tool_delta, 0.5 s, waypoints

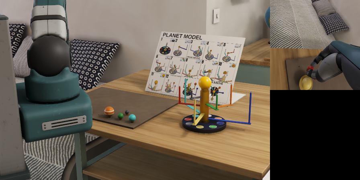R -314 482 1611, 0 100 0, -12 0 99, 3, tips 15 33 124, 17 58 125, 6 44 67. Base. Camera 1372, -1 29 96, 100 3 0

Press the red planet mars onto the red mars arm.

R423457478500500517497t501509498i501491497m500500497 B500500500
